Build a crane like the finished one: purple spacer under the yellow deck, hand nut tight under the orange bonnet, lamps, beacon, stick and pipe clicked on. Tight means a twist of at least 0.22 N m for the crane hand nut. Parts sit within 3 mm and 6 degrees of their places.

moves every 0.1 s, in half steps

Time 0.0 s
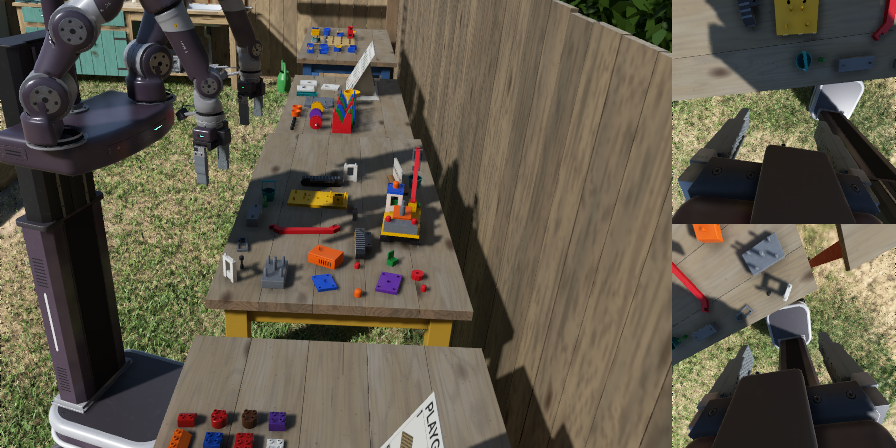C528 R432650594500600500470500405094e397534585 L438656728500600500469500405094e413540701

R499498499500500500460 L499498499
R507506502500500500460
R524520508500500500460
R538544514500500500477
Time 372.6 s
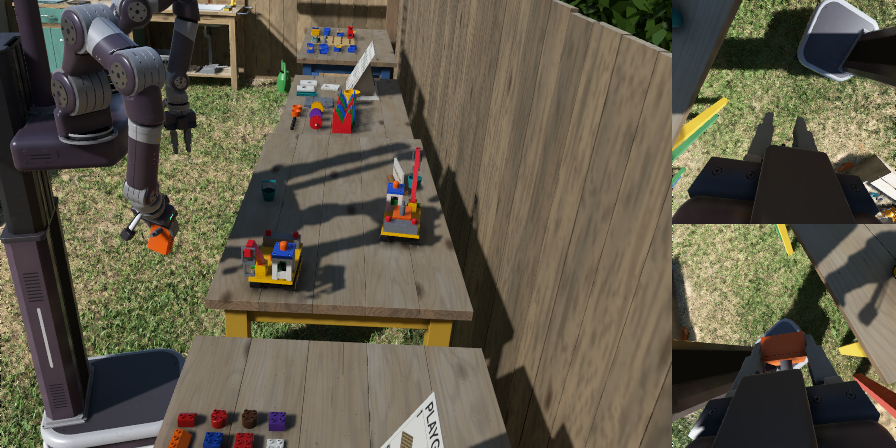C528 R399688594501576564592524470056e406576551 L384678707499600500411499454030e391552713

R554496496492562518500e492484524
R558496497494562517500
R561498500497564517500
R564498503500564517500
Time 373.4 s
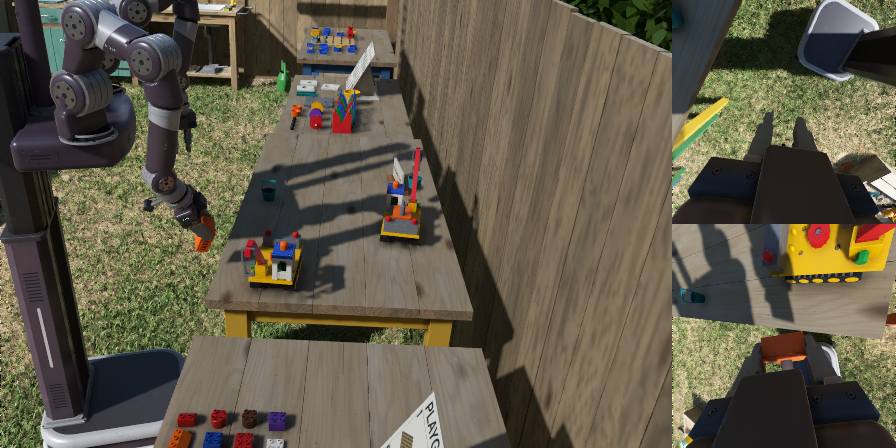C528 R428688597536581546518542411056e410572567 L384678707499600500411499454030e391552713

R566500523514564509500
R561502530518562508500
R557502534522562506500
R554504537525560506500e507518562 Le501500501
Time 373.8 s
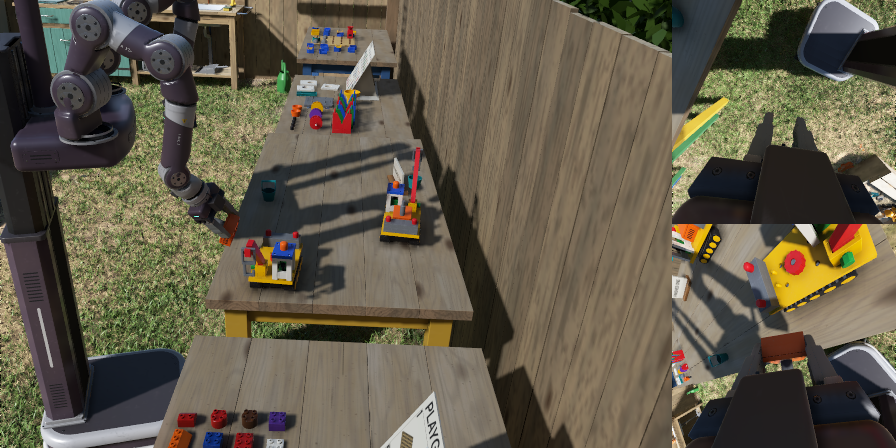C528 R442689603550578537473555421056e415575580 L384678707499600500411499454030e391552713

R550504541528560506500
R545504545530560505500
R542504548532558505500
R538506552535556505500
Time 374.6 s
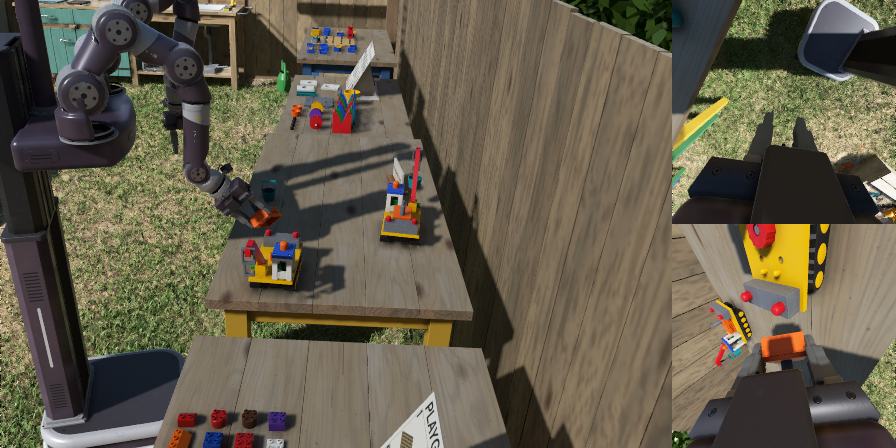C528 R459693625569569523429570505056e414584608 L384678707499600500411499454030e391552713

R515512557539550507500
R511514555542552507500
R510514554544552508500
R506516553542550507500
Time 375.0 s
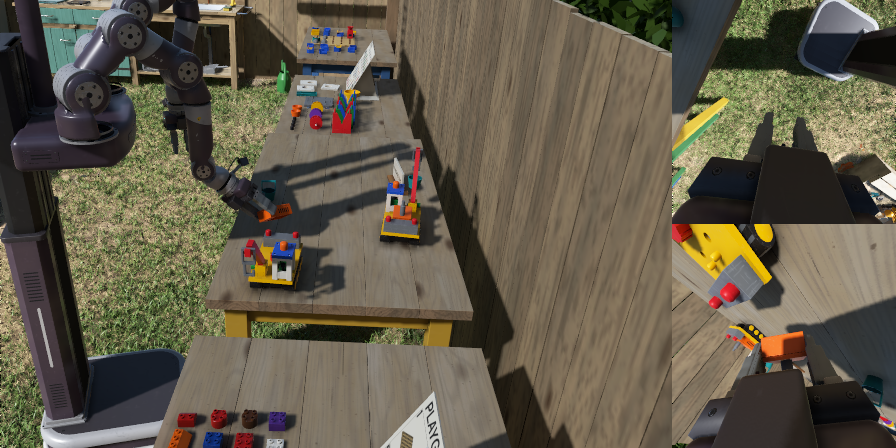C528 R462697638573567516437556553056e410590620 L384678707499600500411499454030e391552713

R503518552542550507500
R499520548542550510500
R497522544542550510500
R497526538541552508500
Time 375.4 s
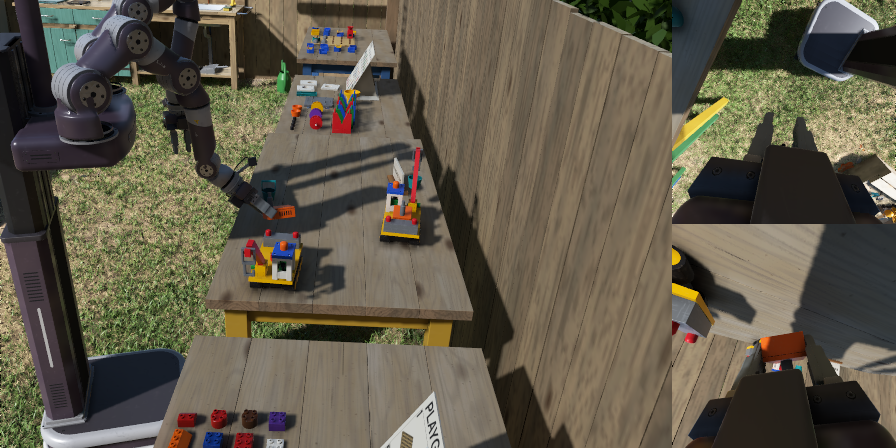C528 R462702648573567509462530588056e406596628 L383678707499600500411499454030e391552713

R496528531538552508500
R494528522537550507500
R494530514534544507500
R497530508522530506500
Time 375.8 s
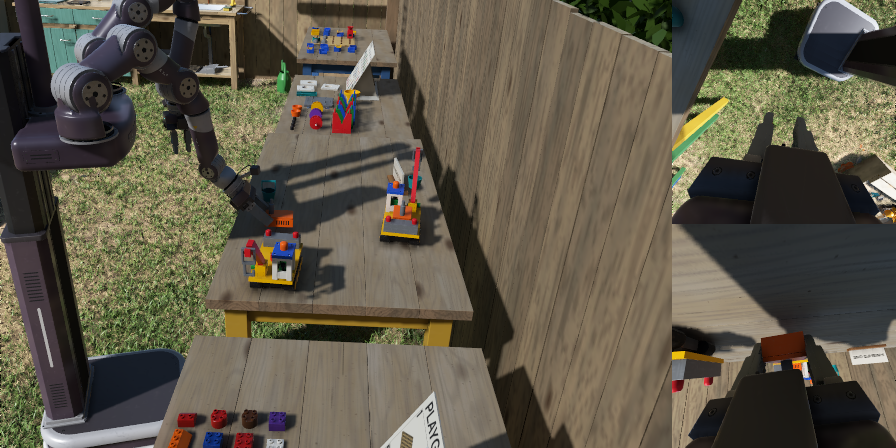C528 R461710653571570501495504600056e403603634 L383678707499600500411499454030e391552713

R497528503511516503500
R497516500
R499504499
hold
hold
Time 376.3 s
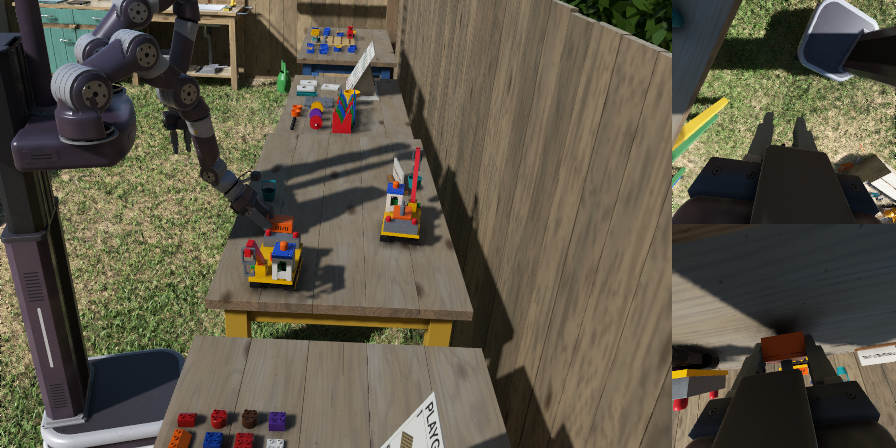C528 R461713653571571500500501600056e403608634 L383678707499600500411499454030e391552713

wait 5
R499496496
hold
R500498497
hold
hold
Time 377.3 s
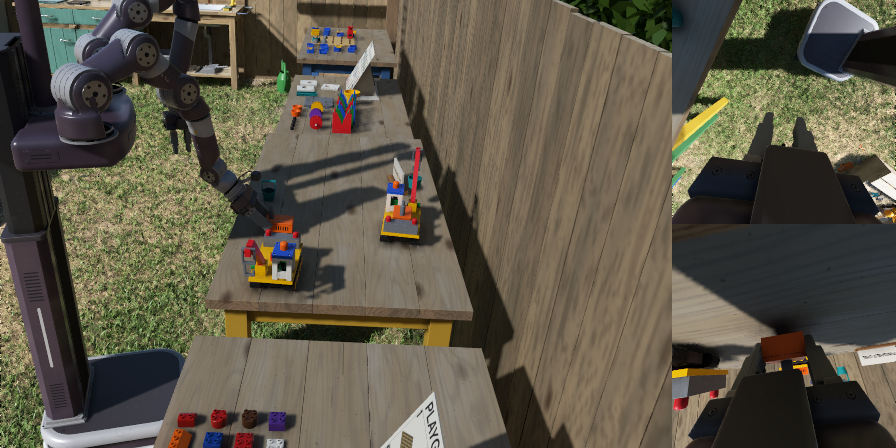C528 R462713653571571500500501600056e403607634 L383678707499600500411499454030e391552713

R499508499
R497516497
R497516497
R499512499
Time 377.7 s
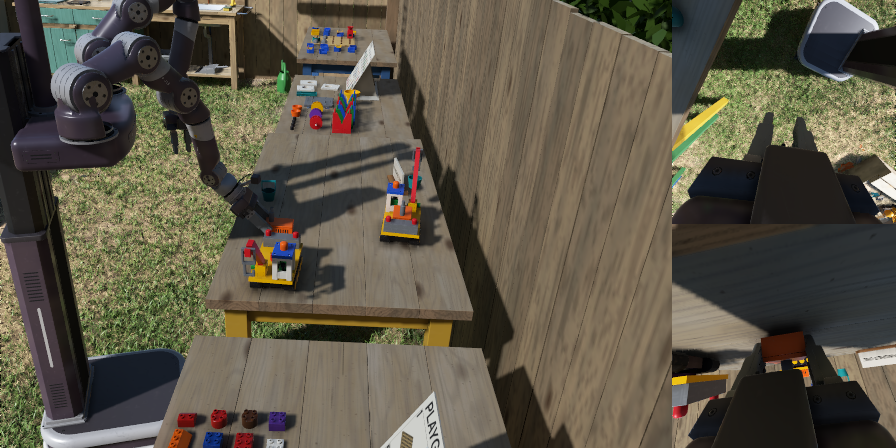C528 R461716653571571500500501600056e403610634 L383678707499600500411499454030e391552713

R499508499
R499504499
R497504497501500501500
R497504497501500504512
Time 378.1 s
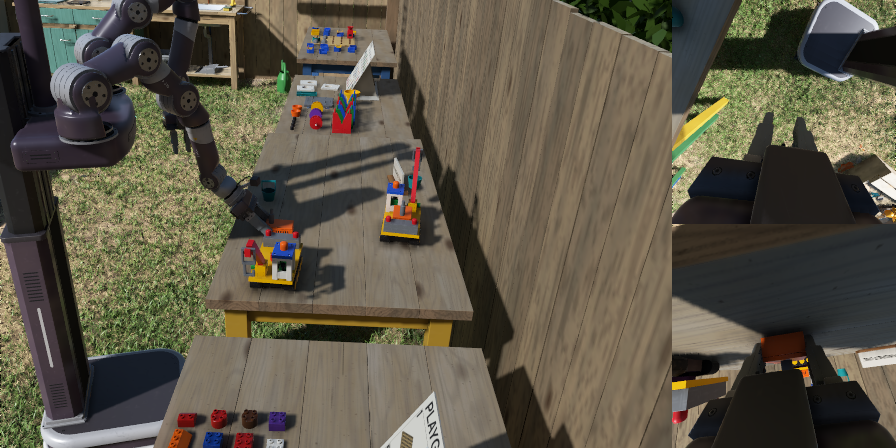C528 R462717653572570500500501600056e403612634 L383678707500600500411499454030e391552713

hold
hold
hold
R497496497
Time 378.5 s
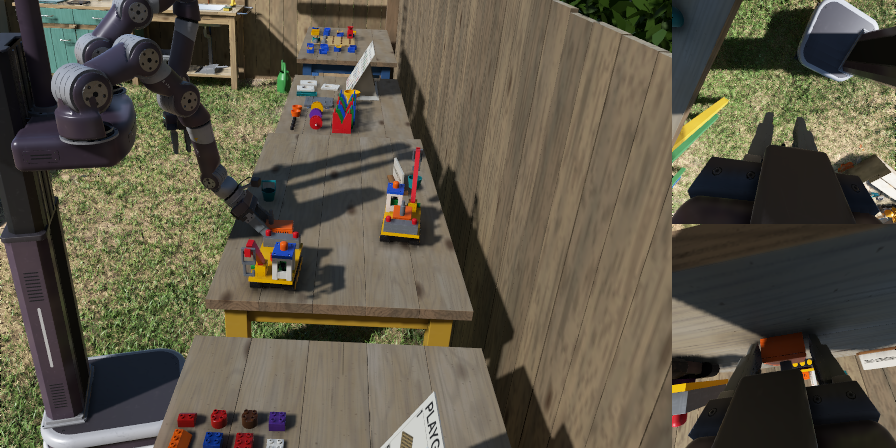C528 R461718653570571500500501600068e403612634 L384678707499600500411499454030e391552713

R492490497
R484482498
R477476499
R475474499
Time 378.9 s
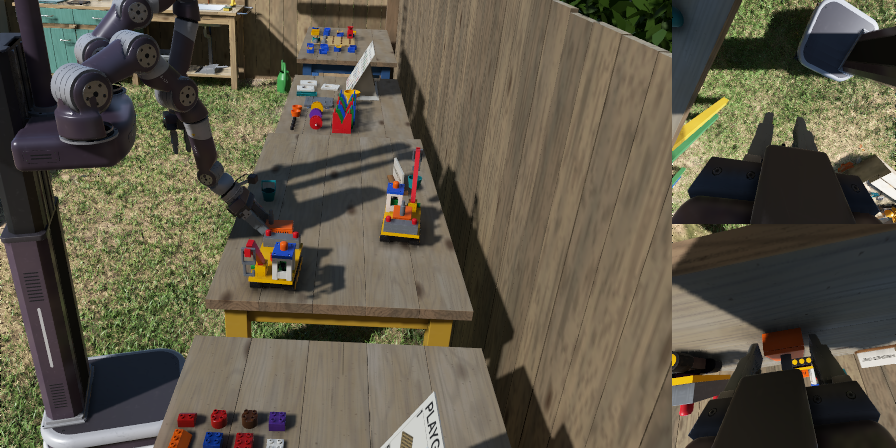C528 R458714653570571500499500600068e402608634 L383678707499600500411499454030e391552713

R476476498
R480480497
R489488497
hold
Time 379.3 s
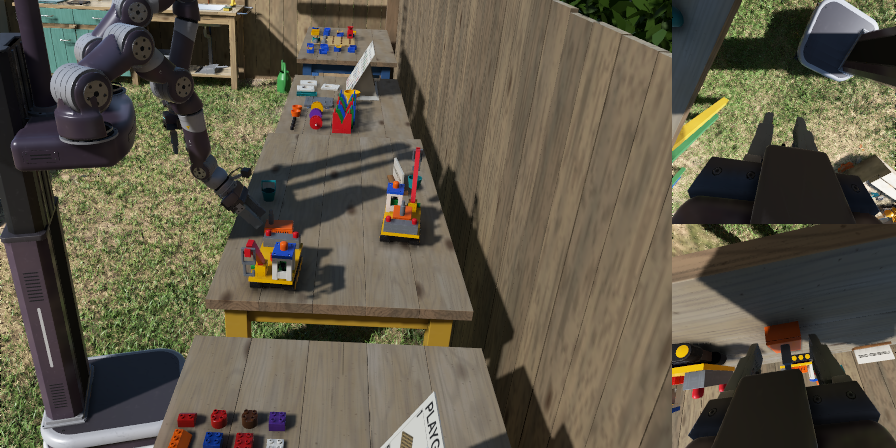C528 R454710653570571500500500600068e400604635 L383678707499600500411499454030e391552713

hold
hold
R497498497
hold
hold
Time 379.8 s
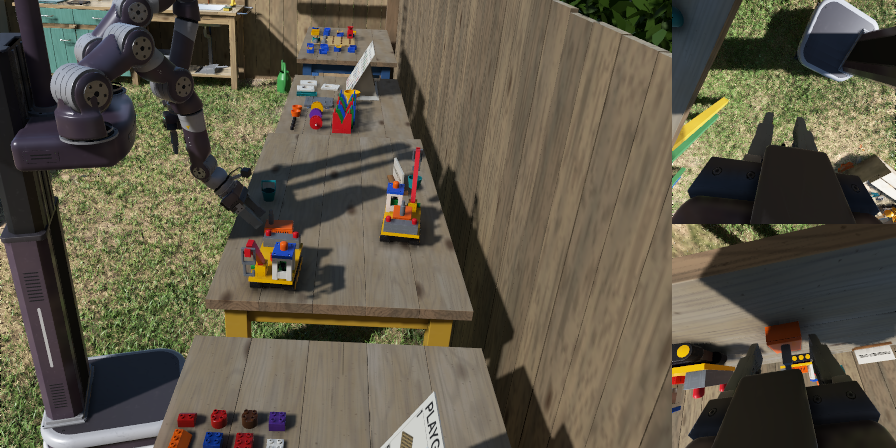C528 R454710653570571500500500600068e400604635 L383678707499600500411499454030e391552713

hold
hold
Re510496513
Re515494522
R499498499500500500460e515494522
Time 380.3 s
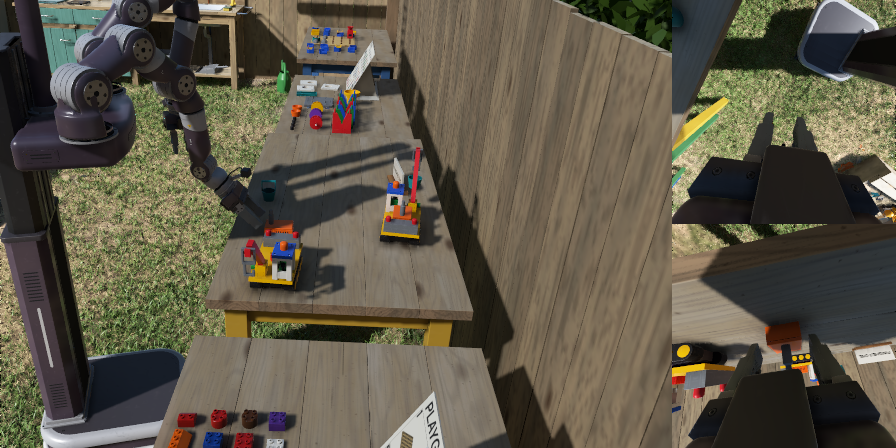C528 R454710653570571500500500600068e401603638 L383678707499600500411499454030e391552713

R499490499499494496500e510490513
R497476500497486494500
R497462503495472489500
R500454503492458483500
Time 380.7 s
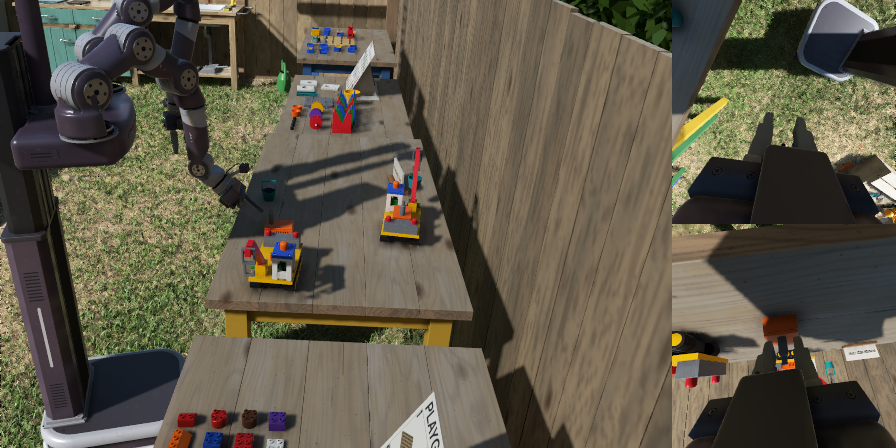C528 R454706654573568507488503599028e402599638 L384679707499600500411499454030e392552713

R503452503488450478500
R507454504485448473500
R510458507485446470500
R511462506484448468500
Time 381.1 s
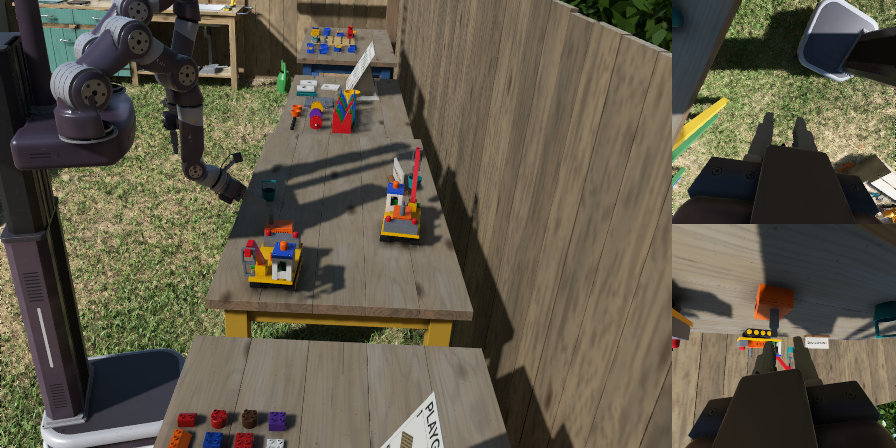C528 R455696655578556530453519586028e404595632 L383678707499600500411499454030e392552713

R513466505480448473500
R514470503474450481500
R514476500466454491500
R517480498460458502500
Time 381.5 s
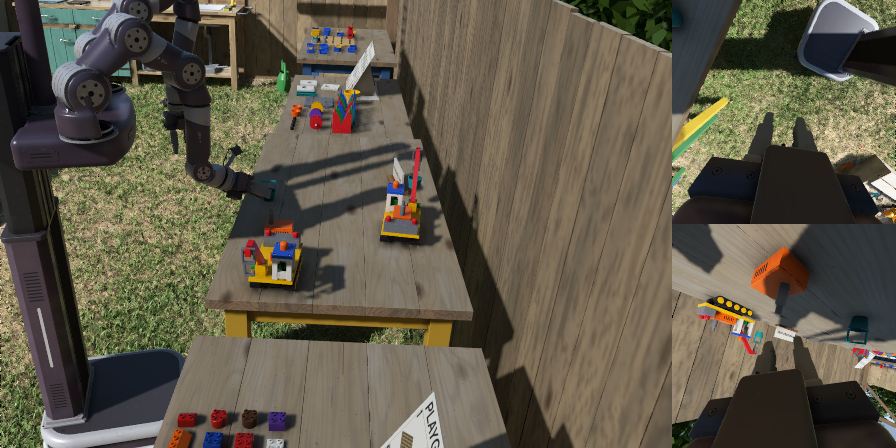C528 R458690657570553547430542558028e411591624 L384678707499600500411499454030e392552713

R516488496456468517500
R514494495454480530500
R510498493455486540500
R506502492455486543500
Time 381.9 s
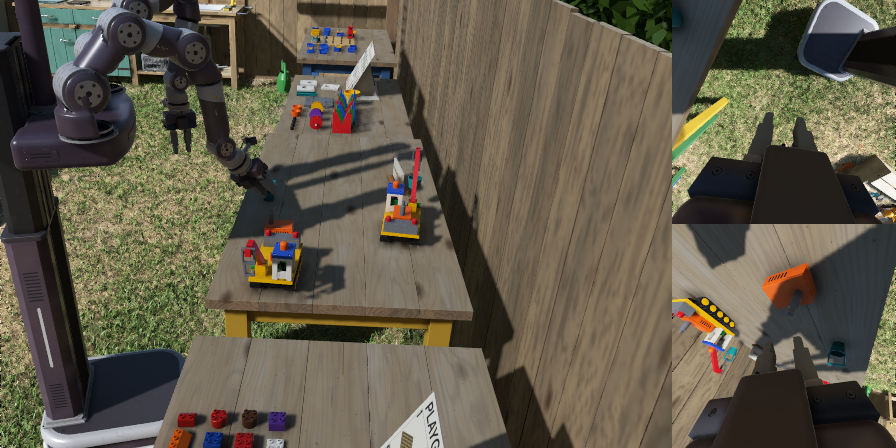C528 R461689656549579537413541528028e415577622 L383678707499600500411499454030e392552713

R503502492466488534500
R499500493481494521500
R499498496488496511500e515494510 Le499500499
R499500499491496511500
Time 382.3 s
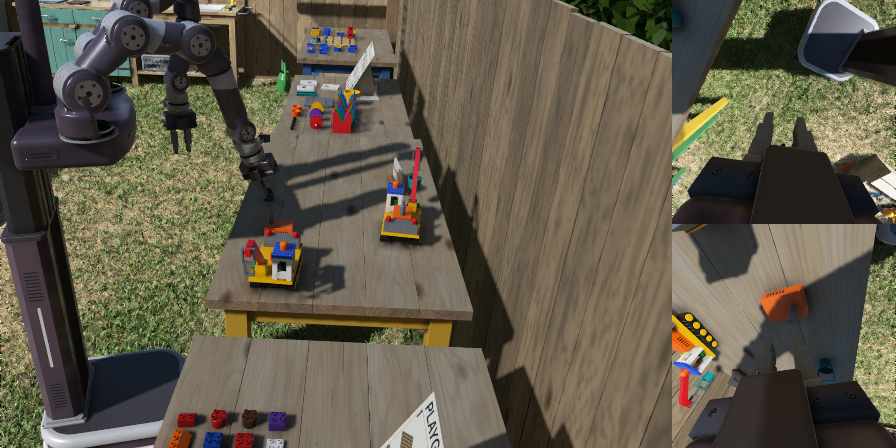C528 R462689655531592523405528515028e418574624 L384678707499600500411499454030e392552713

R500502497493498510500
R504500496491498508500
R503500497491496508500
R494502497494496511500
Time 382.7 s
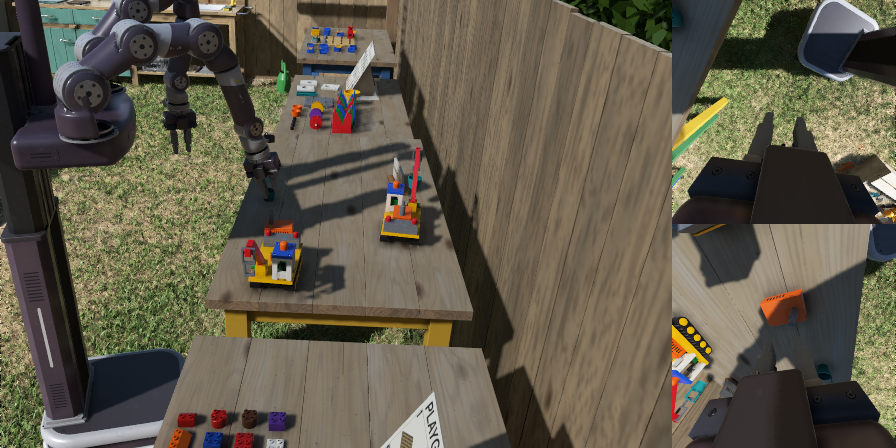C528 R463690654525595517403523511028e422573627 L384678707499600500411499454030e391552713

R492502497494496511500
R496502496491496511500
R499508493482490519500
R497516491476486530500
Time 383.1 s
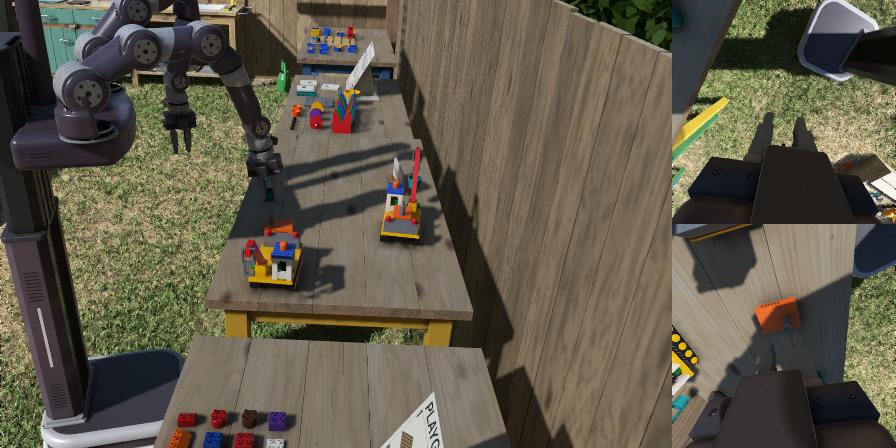C528 R462691654513599509401513505028e424576627 L383678707500600500411499454030e391552713

R496522493481490526500
R497526494490494512500
R497516497496496504500
hold
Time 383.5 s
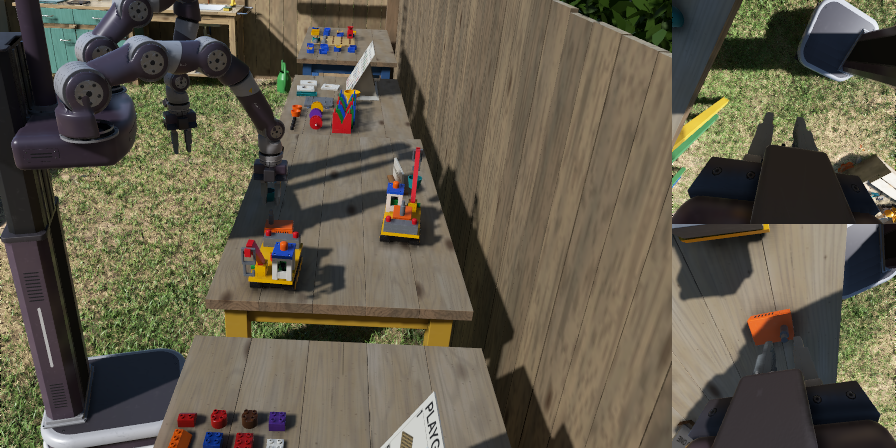C528 R462696653500600499400500499028e426584629 L384678707499600500411499454030e391552713

R497498497
hold
hold
hold
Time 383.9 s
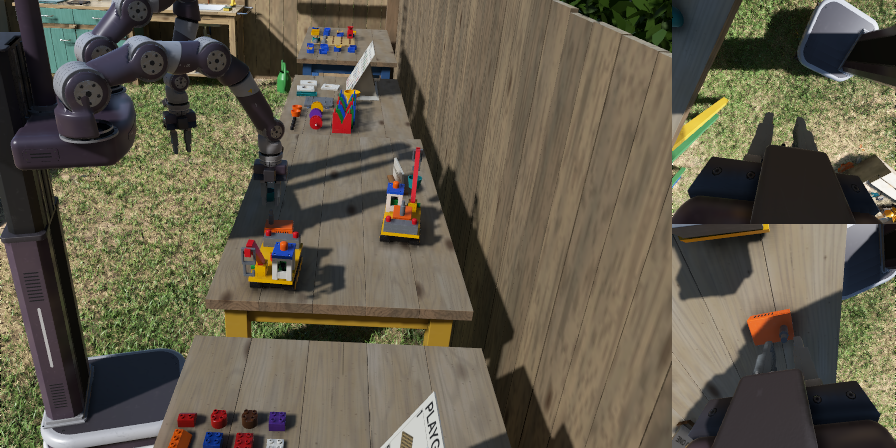C528 R462696653500600499400500499028e426584629 L384678707499600500411499454030e391552713

hold
hold
R499504499
R499508499
R499506499
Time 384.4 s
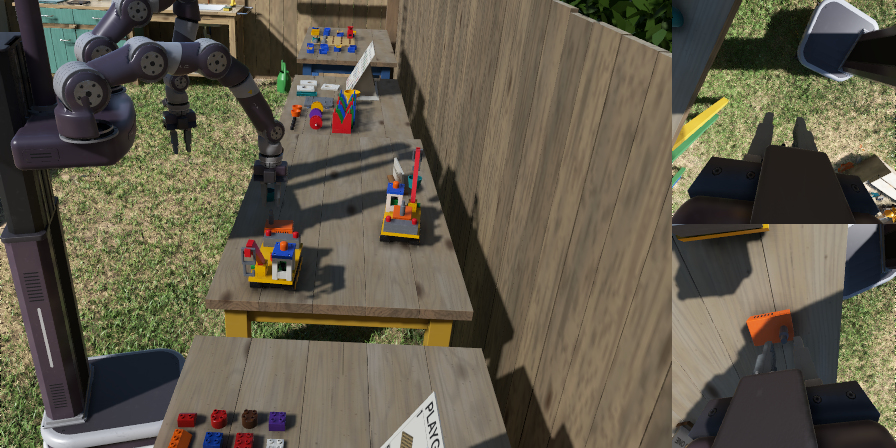C528 R462697653500600499400500499028e426585629 L383678707499600500411499454030e391552713

hold
hold
hold
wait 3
R500508497
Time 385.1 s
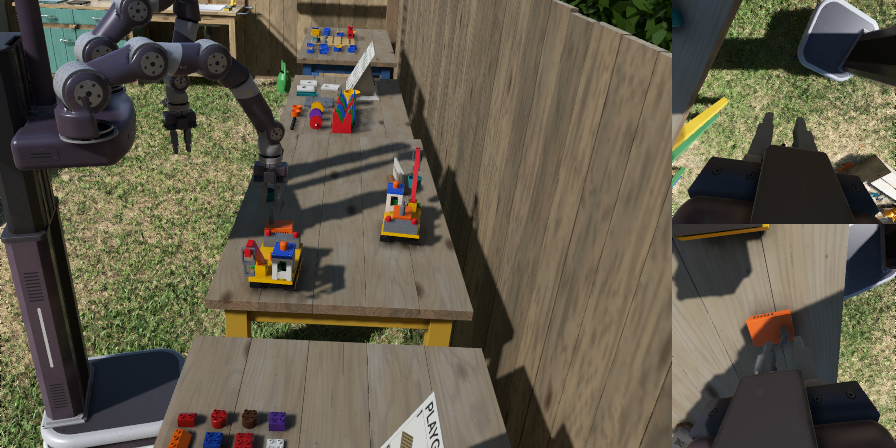C528 R462698653500600499400500499028e426586629 L384678707499600500411499454030e391552713

R499518496
R499520496
R500520497
R499518499
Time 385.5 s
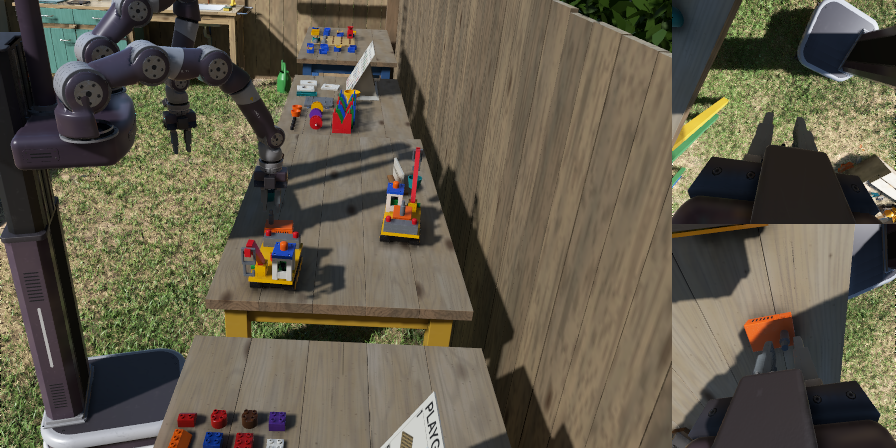C528 R462702653500600499400500499028e427590629 L384678707499600500411499454030e391552713

R497518497
R499516499
R499518499
R499518499
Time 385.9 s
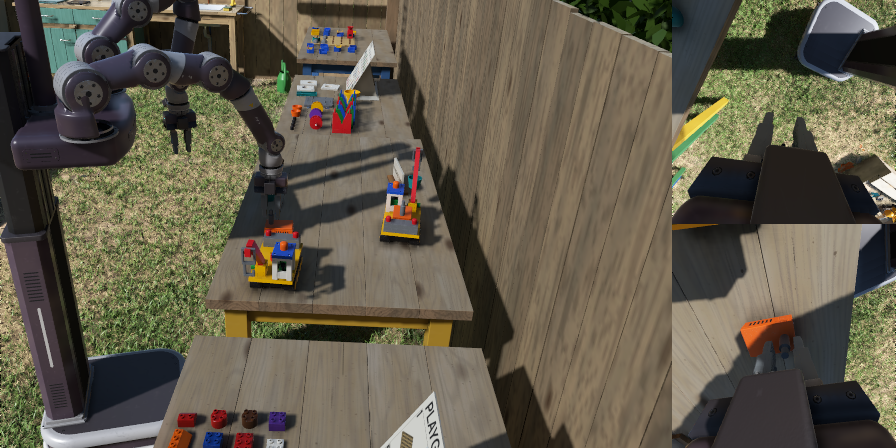C528 R462707653500600499400500499028e427594629 L383678707499600500411499454030e391552713

R499518499
R499518499
R499516499
R497508497
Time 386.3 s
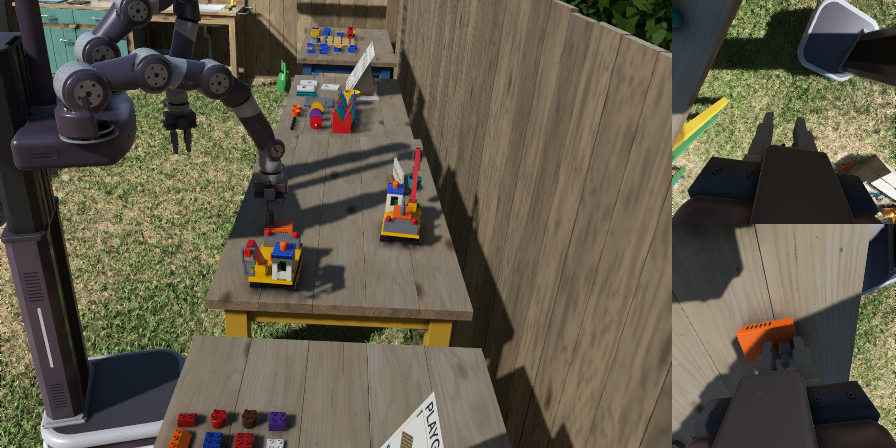C528 R462711653500600499400500499028e427598629 L384678707499600500411499454030e391552713

hold
hold
R500498497
R500498497501500499473
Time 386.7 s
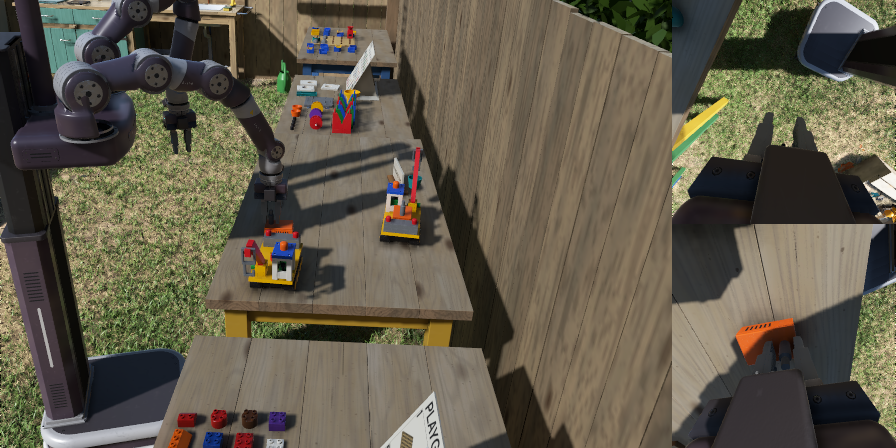C528 R462711653500600499400500499027e427599629 L383678707499600500411499454030e391552713

hold
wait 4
R499504499
R499512499
R497518497
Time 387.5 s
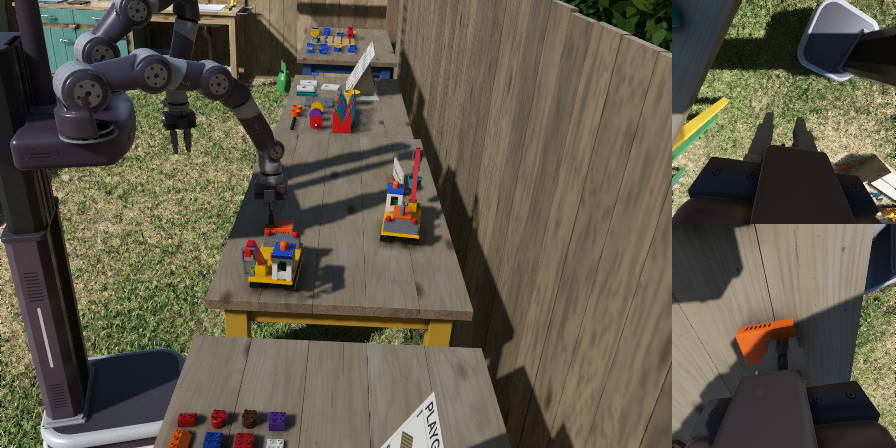C528 R462711653501600500400501499015e427599629 L383678707500600500411499454030e391552713

R497522497
R497524497
hold
hold
hold
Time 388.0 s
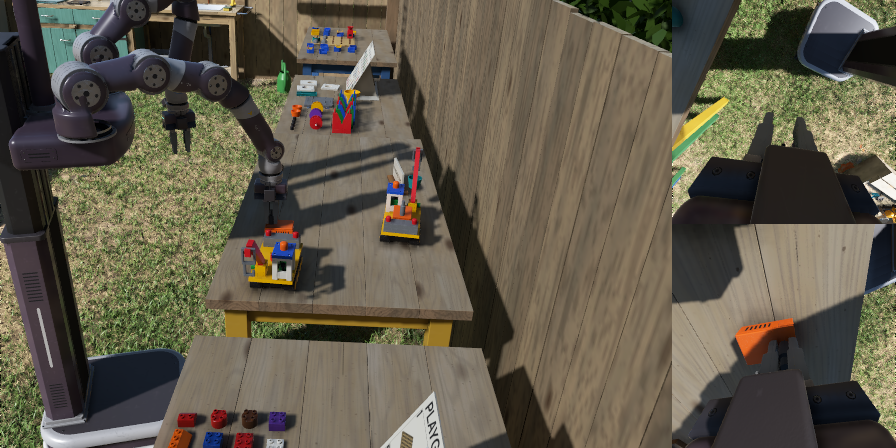C528 R462711653501600500400501499015e427600629 L383678707500600500411500454030e392552713

hold
R497516497
R497506497
R497498497
R497490497
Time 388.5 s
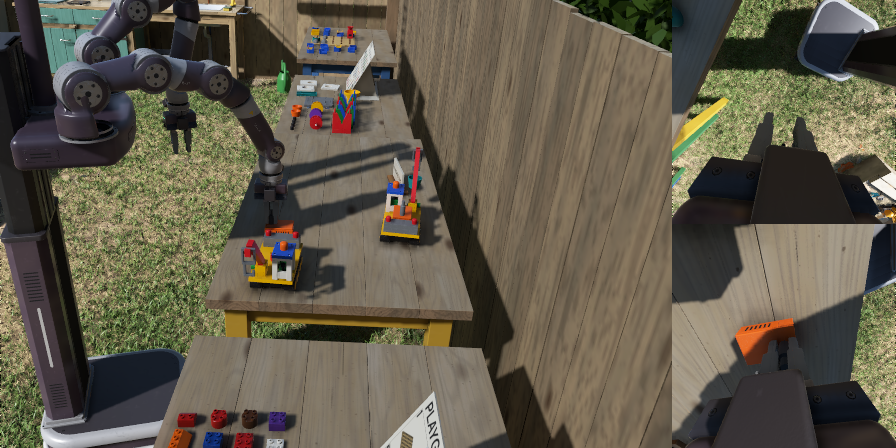C528 R462711653501600500400501499015e427599629 L384679707499600500411499454030e391552713

R497488497
hold
hold
hold
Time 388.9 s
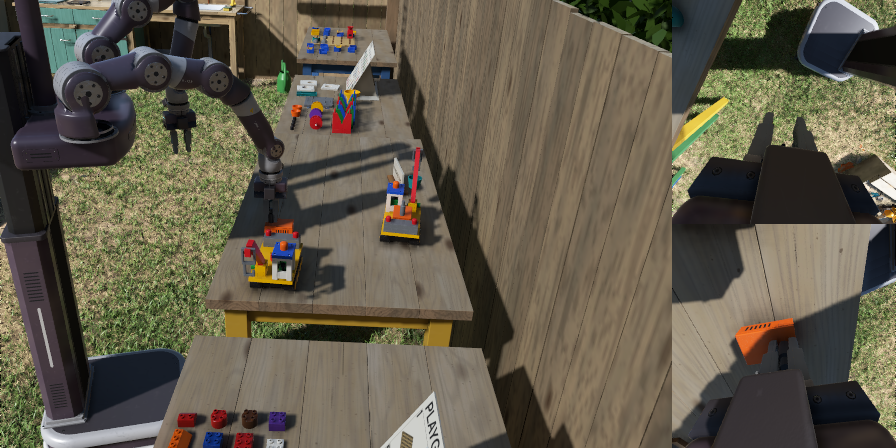C528 R462710652501600500400501499015e427597629 L383678707500600500411499454030e391552713

hold
R499504499
R499506499
R499504499
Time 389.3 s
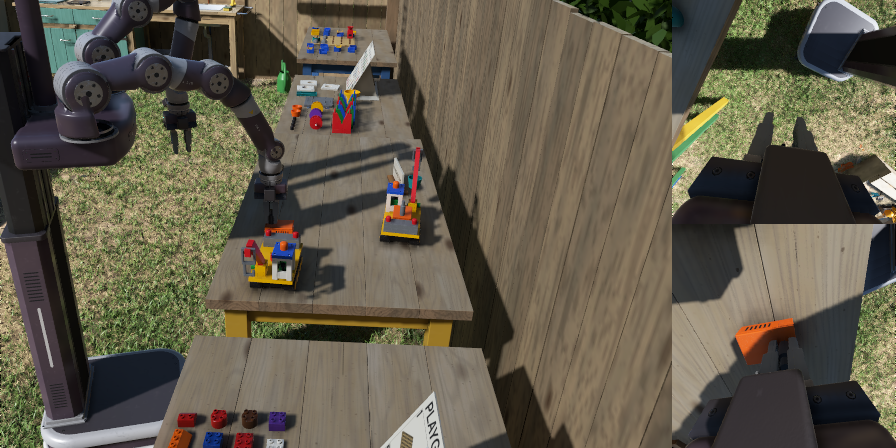C528 R462711653500600500400500499015e427598629 L384678707499600500411499454030e391552713

R499500499500500500510
R499498499500500500508
hold
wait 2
R497486497
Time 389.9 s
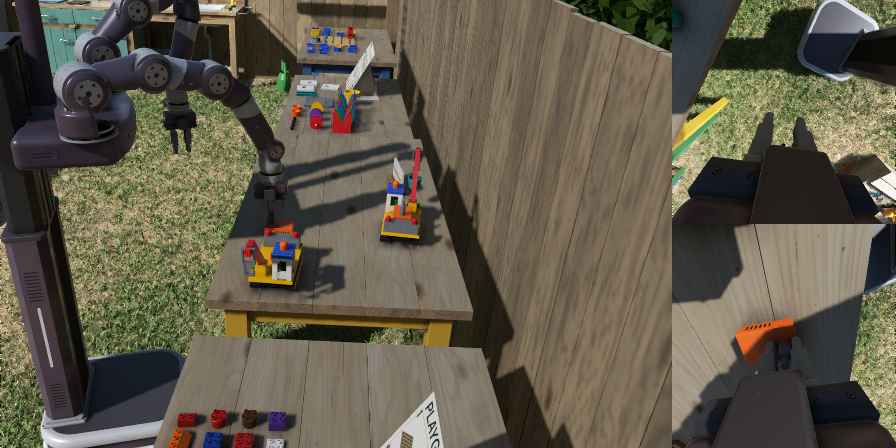C528 R462711653500600500400500499023e427598629 L384678707499600500411499454030e391552713

R497472497
R499458499
R499452499
R499454499
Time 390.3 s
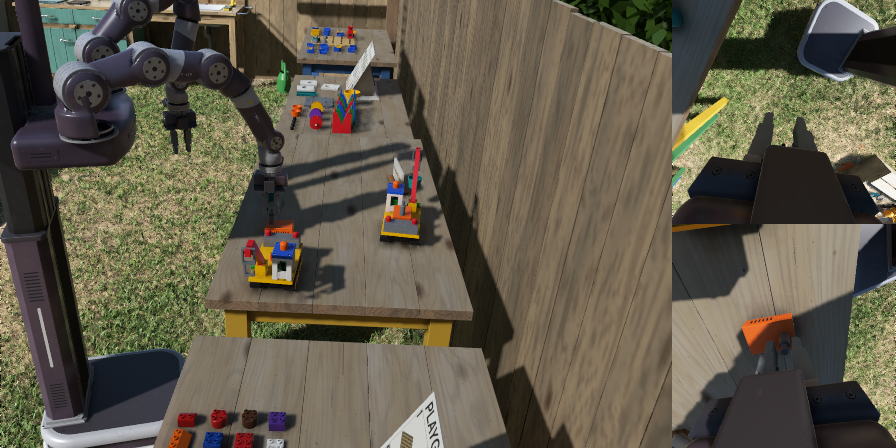C528 R462703653501600500400501499023e427590629 L383678707499600500411499454030e391552713

R497462497
R497478497
hold
hold
hold
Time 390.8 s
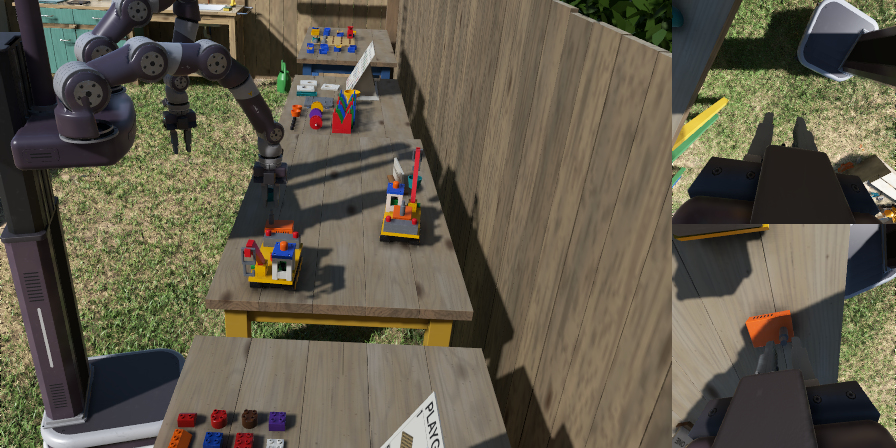C528 R462698653500600500400500499023e426586629 L384678707499600500411499454030e391552713

hold
R500494497500488500540
R501490499500472500540
R501486499501458501540
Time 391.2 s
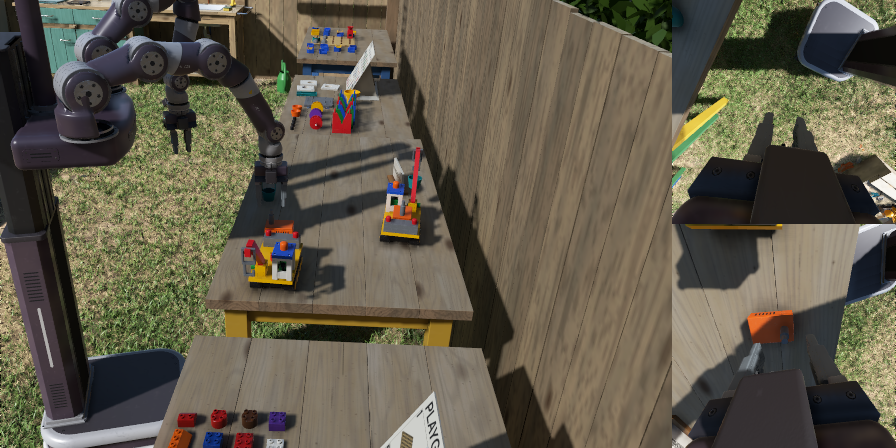C528 R462697653500600500401500484065e426585629 L383678707499600500411499454030e391552713

R503484497501446501513
R506486497500440500500
R509488497500438500500
R510490499500436500500
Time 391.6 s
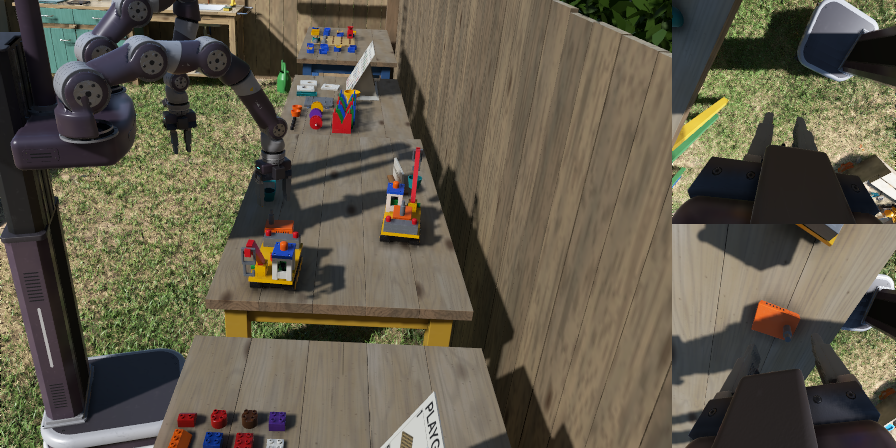C528 R464694653500600500419500442074e427584628 L383678707499600500411499454030e391552713

R510492499500436500500
R511496498500436500500
R511498498503436500500
R511500498503436500500
